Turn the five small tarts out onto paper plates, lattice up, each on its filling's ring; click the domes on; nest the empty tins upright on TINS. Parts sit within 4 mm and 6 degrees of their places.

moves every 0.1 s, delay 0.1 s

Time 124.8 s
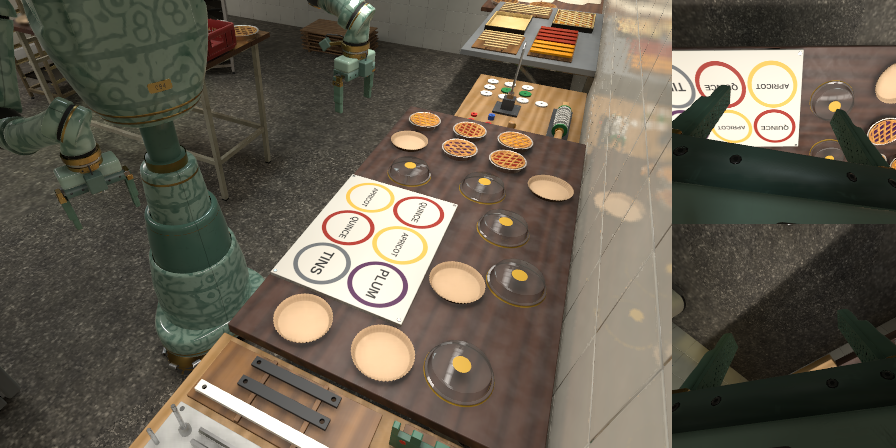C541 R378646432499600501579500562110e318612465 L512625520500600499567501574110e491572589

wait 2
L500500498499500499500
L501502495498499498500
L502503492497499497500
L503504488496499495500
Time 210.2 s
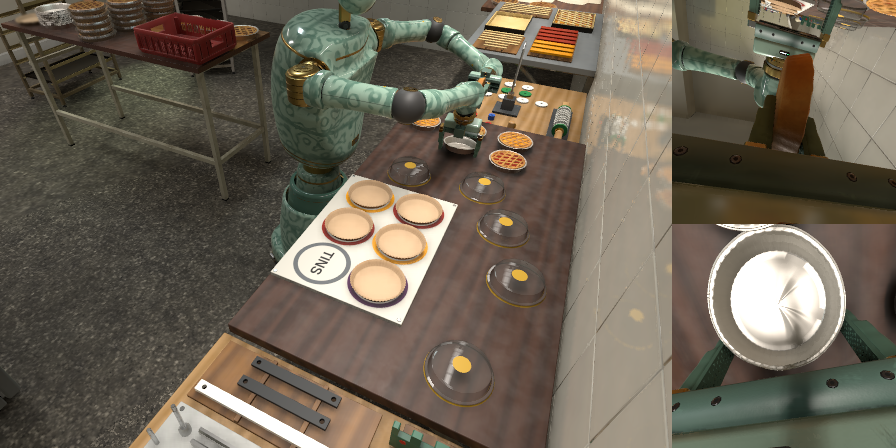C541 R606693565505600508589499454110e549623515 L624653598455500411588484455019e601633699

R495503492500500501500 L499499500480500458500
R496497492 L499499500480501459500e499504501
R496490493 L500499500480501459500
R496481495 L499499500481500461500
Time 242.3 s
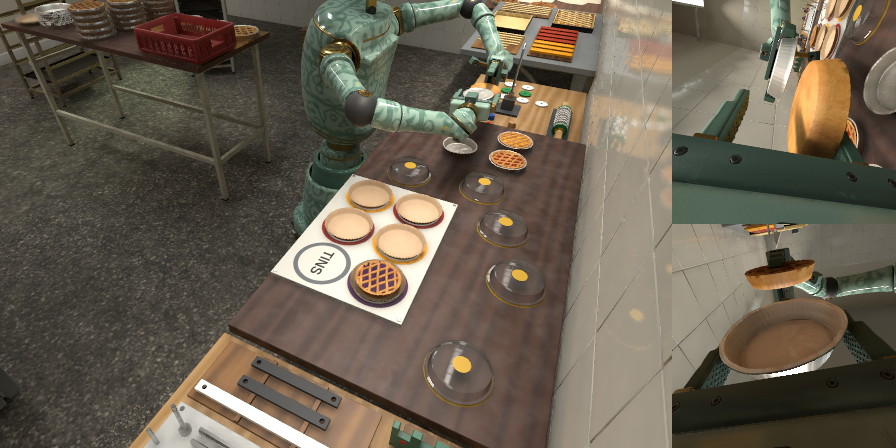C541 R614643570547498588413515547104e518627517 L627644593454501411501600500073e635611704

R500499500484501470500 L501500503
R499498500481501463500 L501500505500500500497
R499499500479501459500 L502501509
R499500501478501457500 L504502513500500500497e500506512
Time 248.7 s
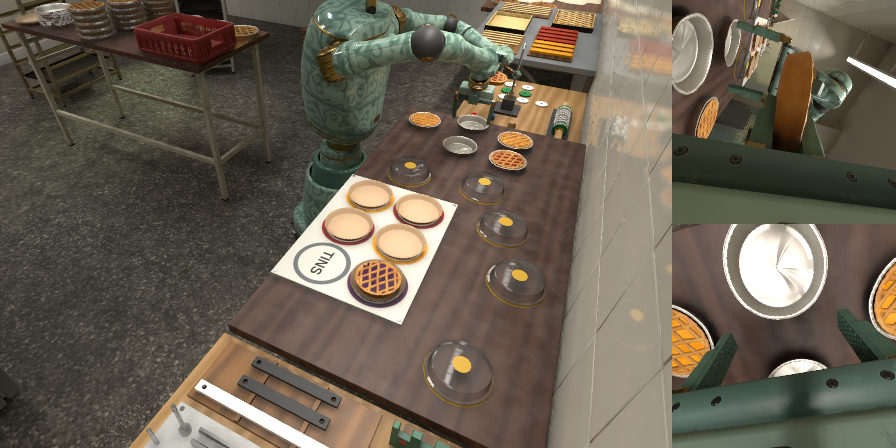C541 R624677601505599509589500454110e565596558 L644654632453500411503400498018e626640738

R504488509
L499499500499500499500
hold
hold
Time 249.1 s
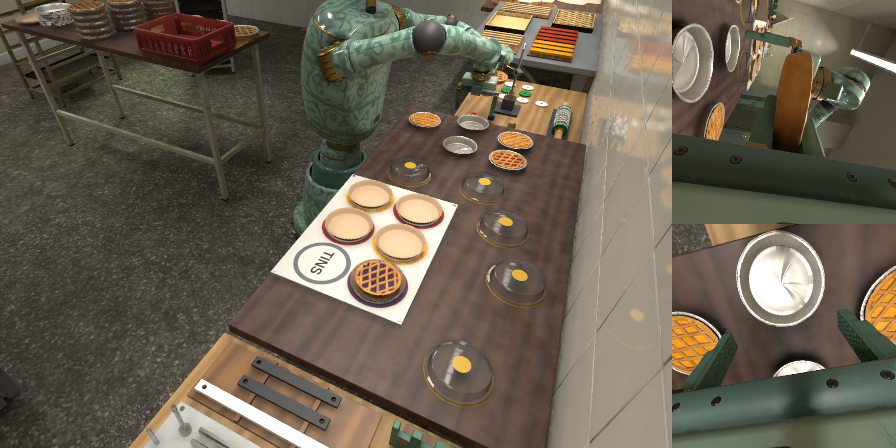C541 R626674603505599509589500454110e566595560 L644654632453500411499400500018e626641738

R498492497499500501500 L497500496
R496483493498500501500 L494500492
R493471488497501501500 L489501484
R490461484495500502500 L485503477
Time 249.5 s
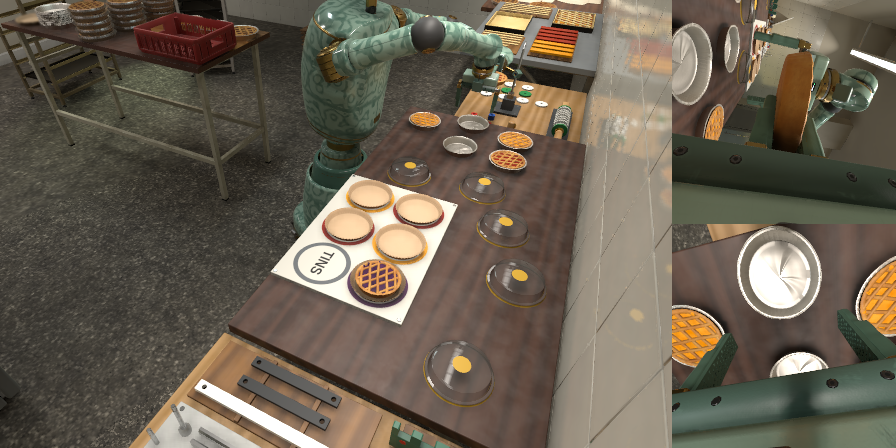C541 R624667601504600507588500453110e563591560 L642654629453500412500400500018e626641736

R490456485495500503500 L480504469e507504486
R491458490496500503500 L477505464
R494468496497500502500 L476505462
R497480501 L476505463
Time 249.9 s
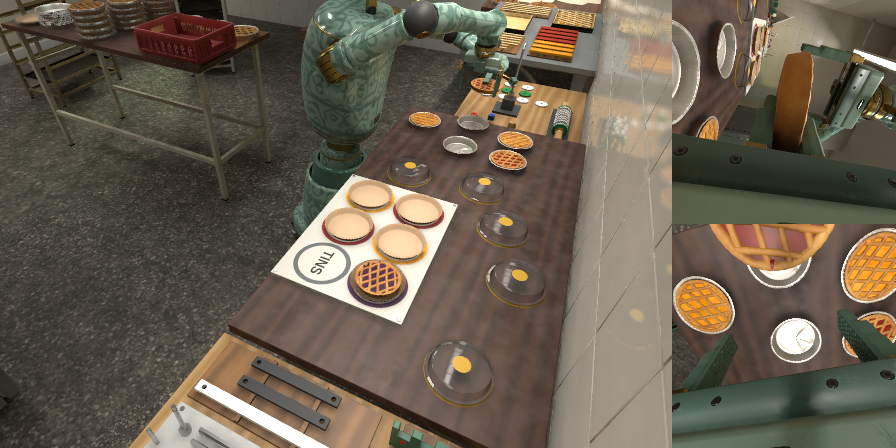C541 R621650596501600501588500453110e558582561 L632656614453500412500400500018e629644728

R499491502 L479505468
L483504474
R500499500 L488502482
L492501490
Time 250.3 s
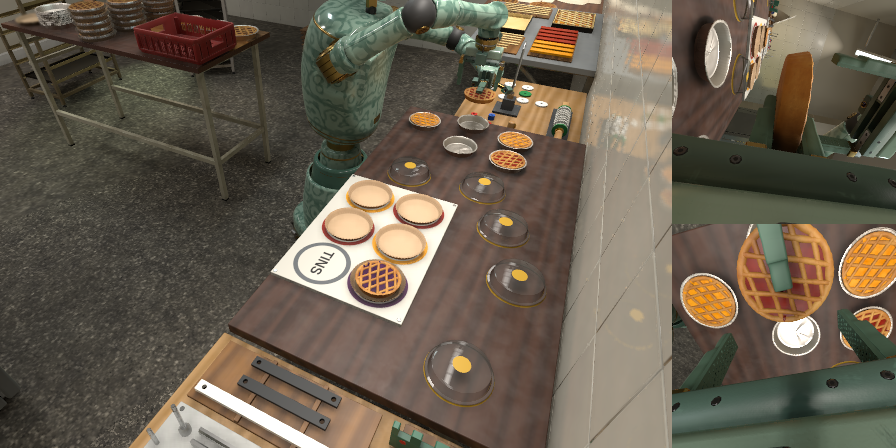C541 R621648596500600501588500453110e558581562 L625658602453500412500400500018e631648720

L496500496
hold
hold
R500506498
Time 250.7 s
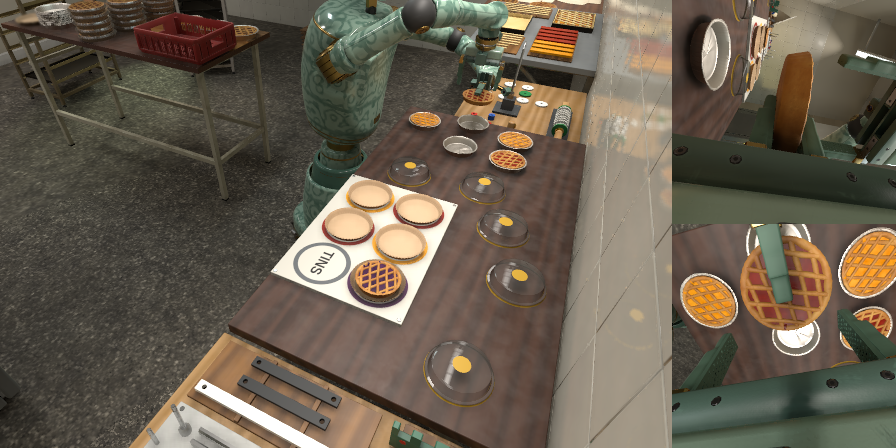C541 R621648596500600501588500453110e558581562 L624658601454500411500400500018e631648720

R500513496
R501521495
R502525495
R504520501
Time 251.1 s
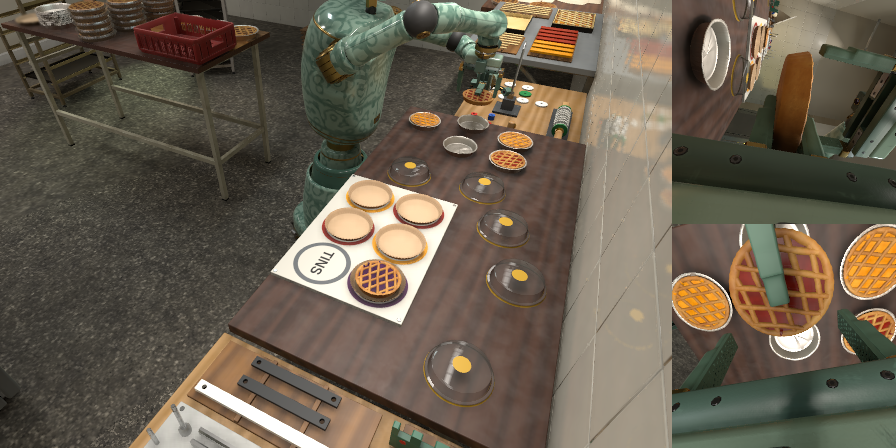C541 R621656594500600501588500453110e559585560 L624658601454500411500400500018e631648720

R506513509 L499499500
R508506515
R508501517
R506499514
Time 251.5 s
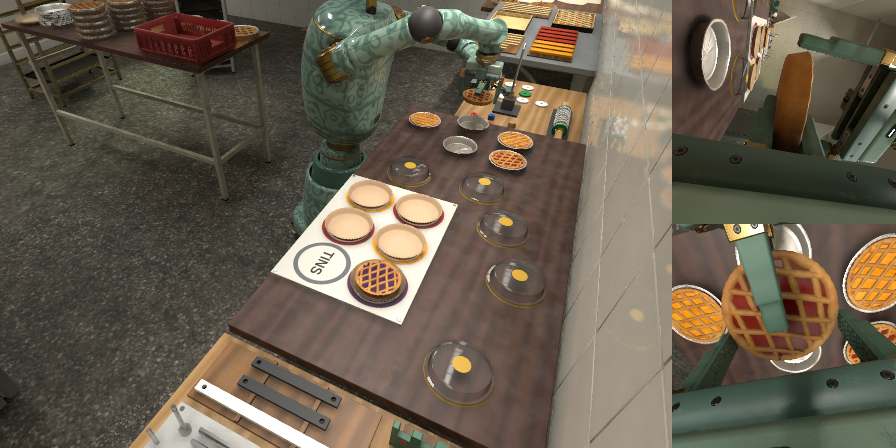C541 R625660600500600500588500453110e564588564 L624658601454500411500400500018e631648720

R504499510
R502499505
hold
hold
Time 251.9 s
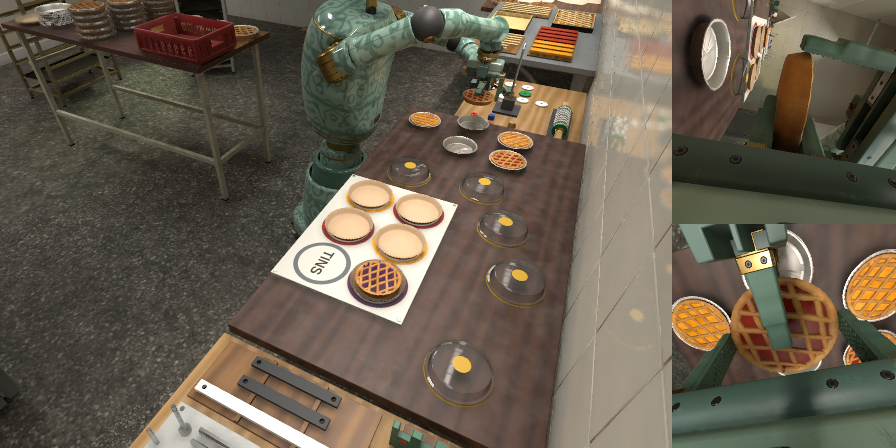C541 R626660602500600500588500453110e565588567 L624658601454500411500400500018e631648720

R499500500500500500497 L499499500500500500510
L499499500500500500506
R499500501500500500497
hold
hold
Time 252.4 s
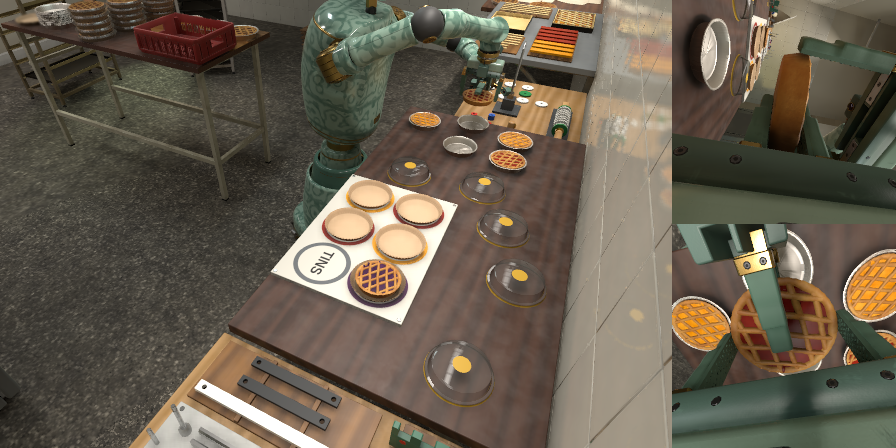C541 R626660602500600500588500453106e565588567 L624658601454500411500400500025e631648720

R500499500500500500497
hold
R499499500
R499499500500500500497
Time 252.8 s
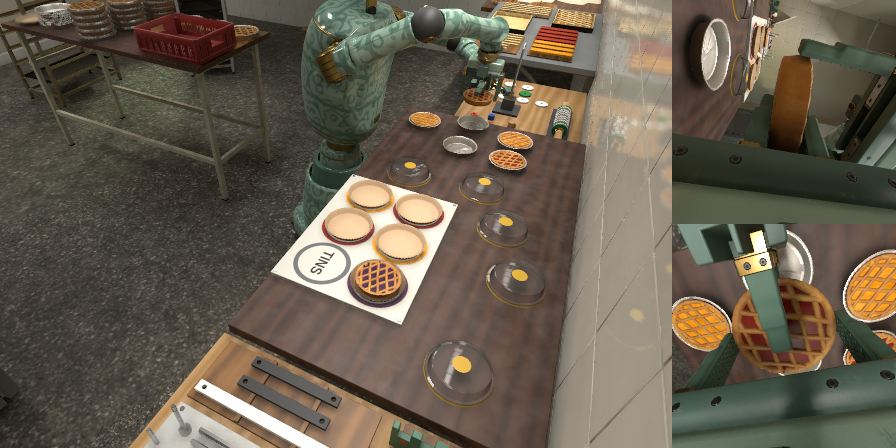C541 R626660602500600500588500453103e565588567 L624658601454500411500400500025e631648720

hold
hold
R499499500500500500497
hold
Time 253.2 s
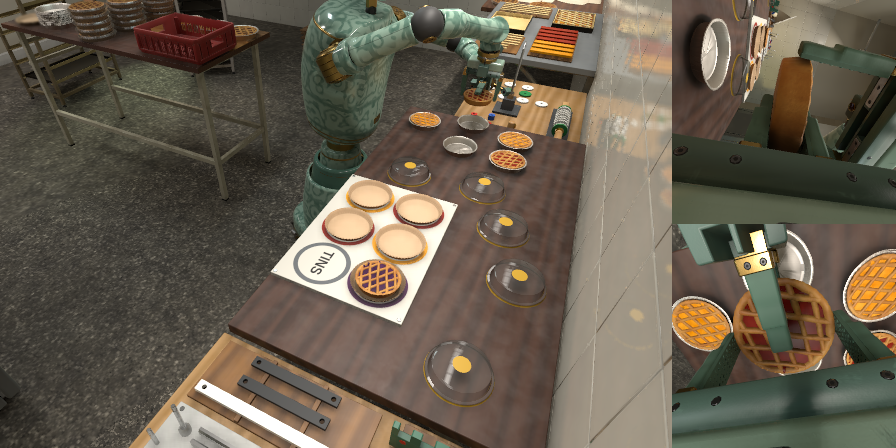C541 R626660602500600501588500453099e565588567 L624658601453500411500400500025e631648720

hold
R500499501500500500497
hold
hold
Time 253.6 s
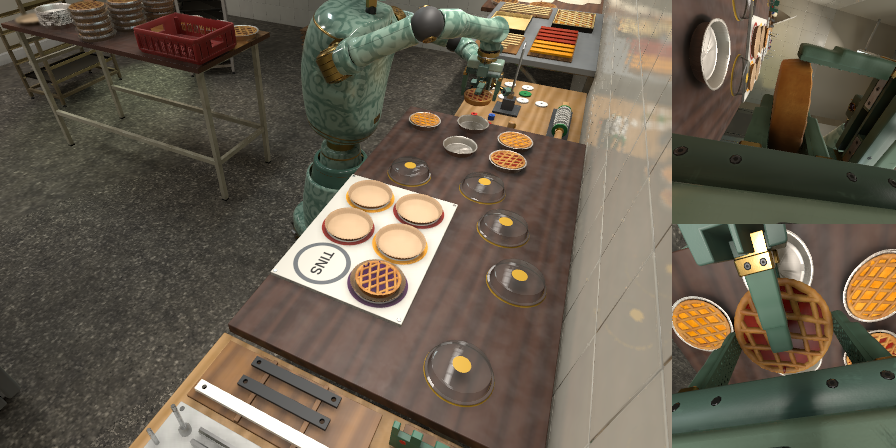C541 R626660602500600501588500453096e565588567 L624658601454500411500400500025e631648720

R499500500500500500497
hold
hold
R499499500500500499497
hold
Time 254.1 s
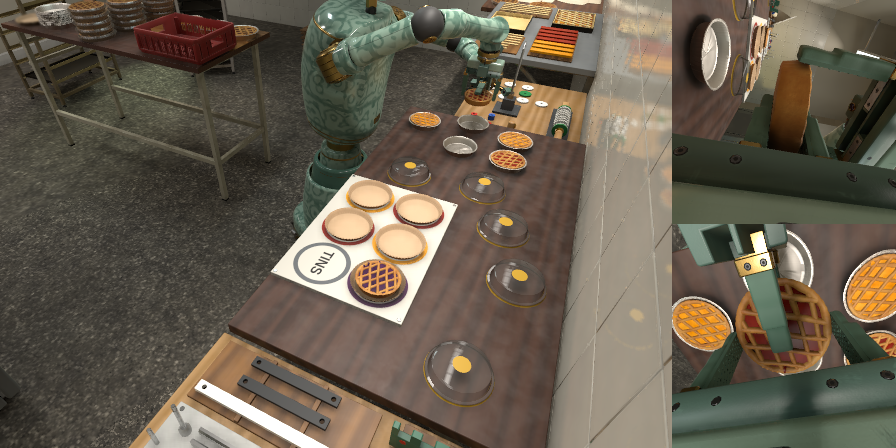C541 R626660602500600501588500453093e565588567 L624658601454500411500400500025e631648720

hold
R499499500500500500497 L500499501500500500522
hold
hold
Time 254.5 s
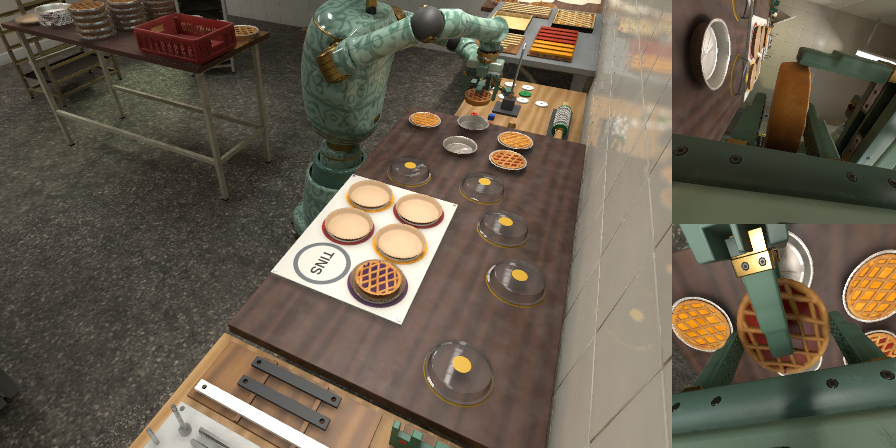C541 R626660602501600501588500453091e565588566 L624658601453500411500400500047e631648720

R500499500500500500497 L499500500
Re500497504 L501500503
L504500508
R499499501 L508499517
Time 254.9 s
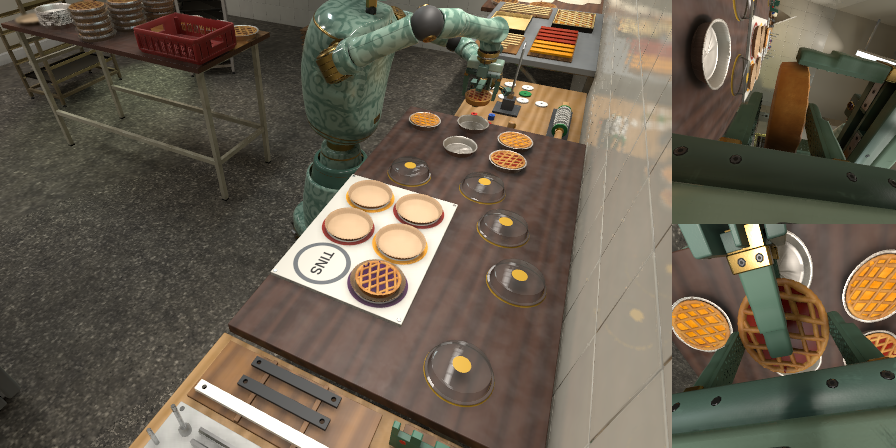C541 R626660602500600501588500453089e565587567 L625658603453500411500400500047e631648721

R499499501500500500497 L512499527
L515499533e494491523
L517499535
R497499497499501500500 L514499529
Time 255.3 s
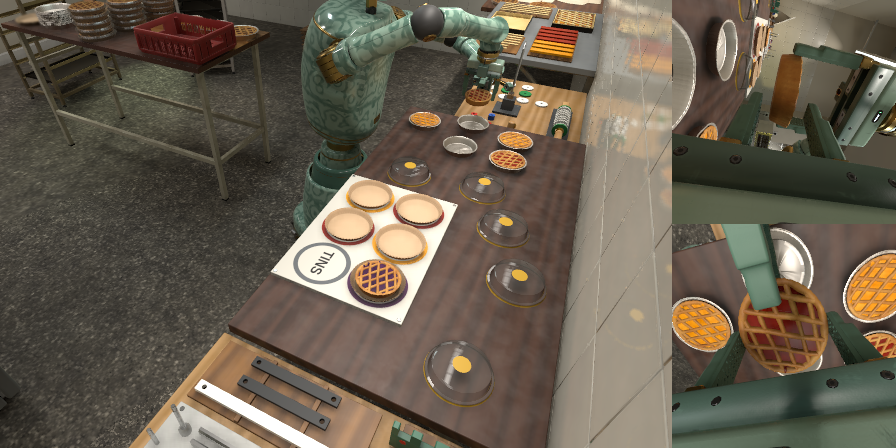C541 R626660602500600501588500453088e565587567 L631658616454500411500400500047e628645730

R493499492500503500500 L509500520
R487498485500505500497 L505500511
R480498477500508500500 L501499504
R473498469500510500500
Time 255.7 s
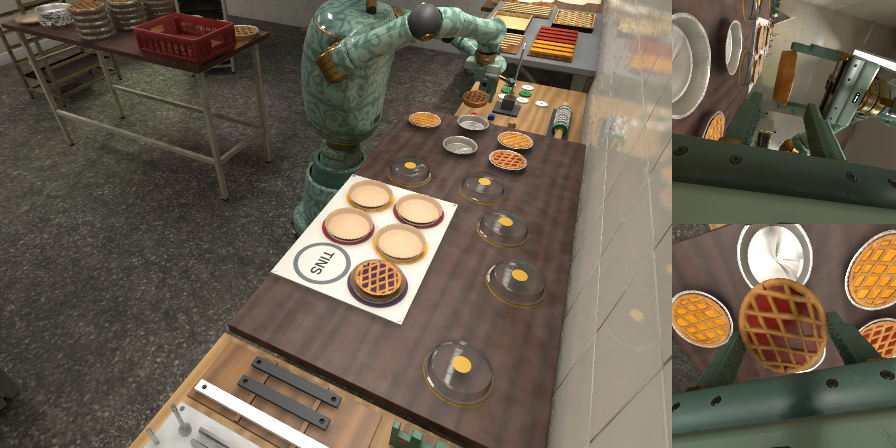C541 R621660596500600500584500446087e560585561 L634658622454500411500400500047e627644734

R467498463500512500500
R464497459500514501500
R463496458500514501500
R463497458500514500500
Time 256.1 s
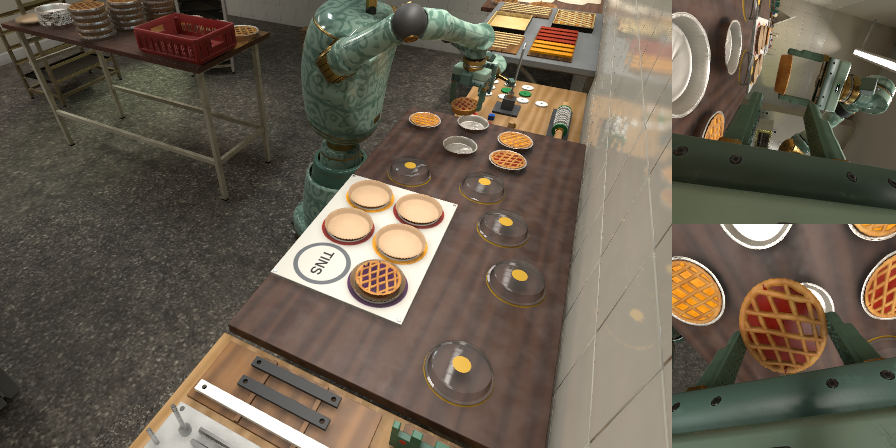C541 R606659579501600501572500431086e545581546 L634658622453500411500400500047e627644734

R463497459500514500500
R464496459500514501500e458510466
R464496458499514501500e457518465
R464497457499514501500e455522468
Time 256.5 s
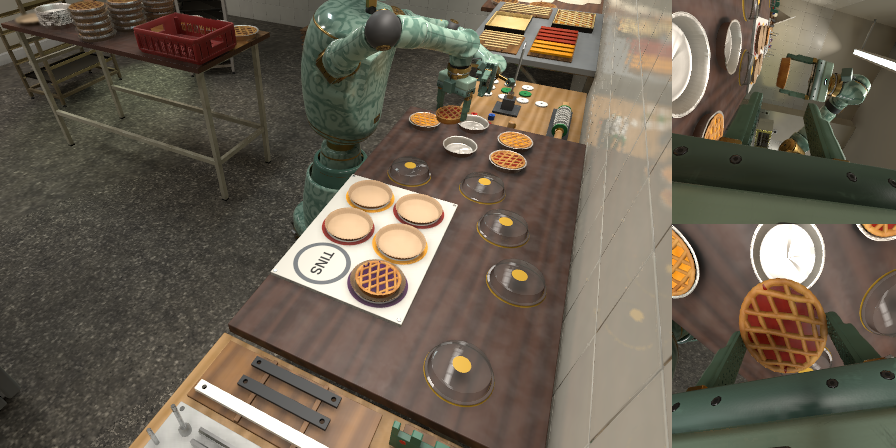C541 R590658562501600501556500417086e526585532 L634658622454500411500400500047e627644734

R463497457500514501500e453525472
R463496458500514501500e452527476
R463496458499514501500e453529481
R463498457499515501500e454530486
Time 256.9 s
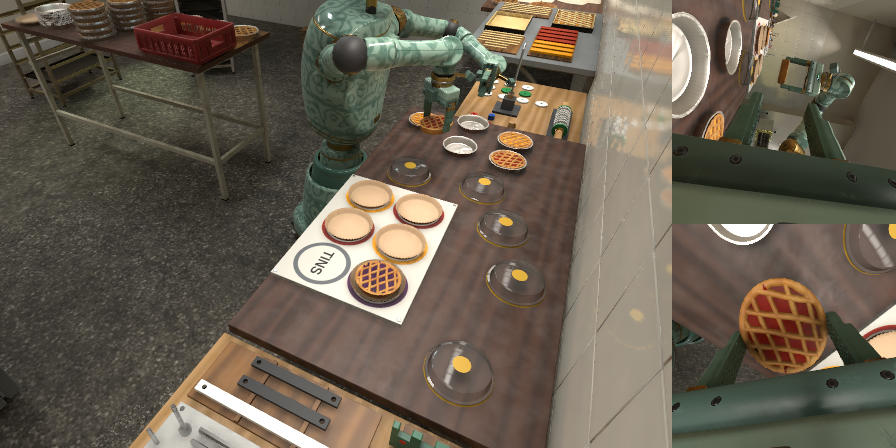C541 R574657544501600501538500408086e505597521 L634658621454500411500400500047e627644734

R463499457500515501500e457533490
R463500458500514501500e459533494
R462501458499514501500e461531498
R463502458499514501500e464528502
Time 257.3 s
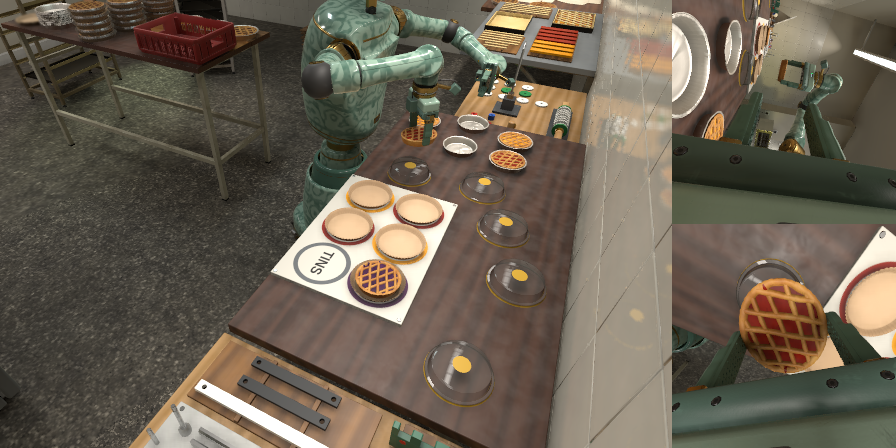C541 R558657527501600501518501402086e486611518 L634658621454500411500400500047e627644734

R463502457499514501500
R463502457500515501500
R462502458500515501500
R462502458500514501500
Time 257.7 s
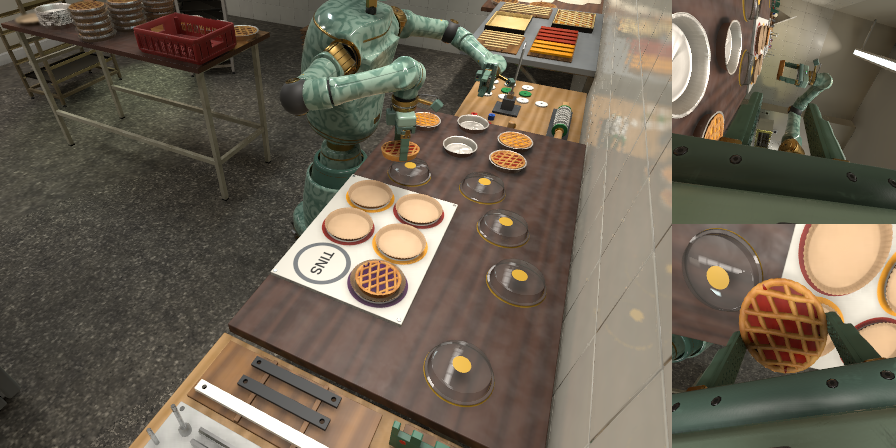C541 R542659509501600501496501400086e473623521 L634658621454500411500400500047e627644734

R463502458499514501500
R463502458499514501500
R463503459500514501500
R464505460500513501500
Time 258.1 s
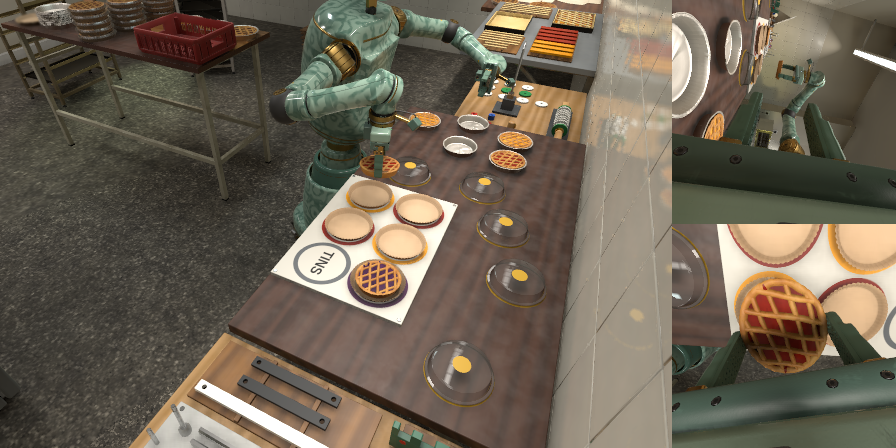C541 R526660491501600501476501403086e466629524 L634658621454500411500400500047e627644734

R467510463500512501500e492501503
R472517468499511501500
R476525473499510501500
R481529478500508500500
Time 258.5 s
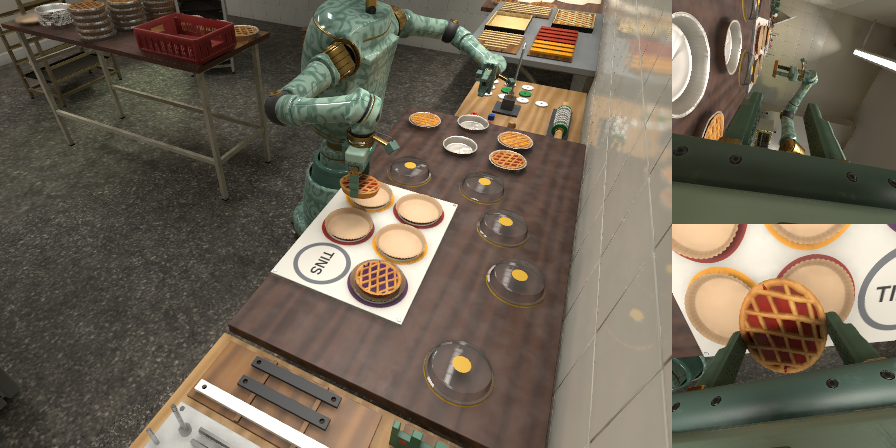C541 R514668478500600501460501408086e463631526 L634658621454500411500400500047e627644734

R485528483500506500500
R489523488499504500500
R492516492499502500500
R495509495
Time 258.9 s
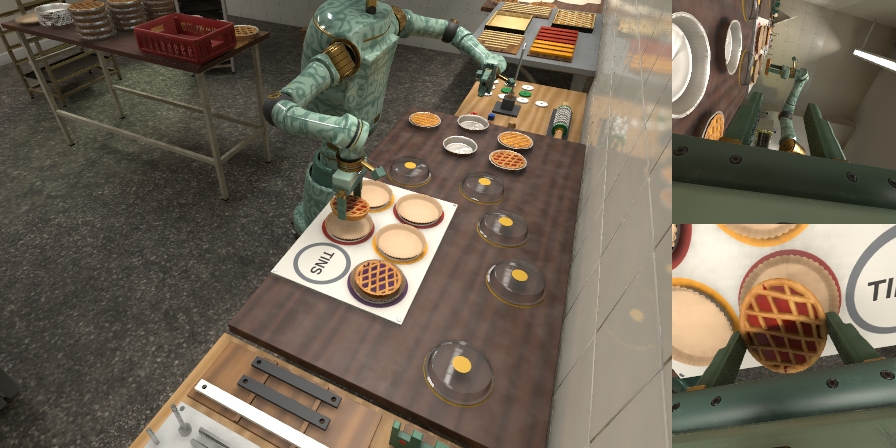C541 R509678472501600501454501411086e462632527 L634658621454500411500400500047e627644734

R498503498500501500500
hold
hold
hold
hold
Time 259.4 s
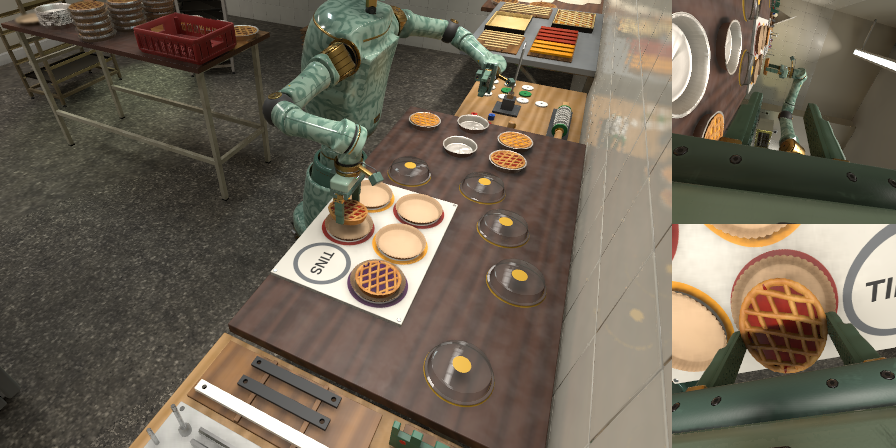C541 R508679471501600501453501412086e462632527 L634658621454500411500400500047e627644734

R500499501
R501499501
hold
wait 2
R500505500
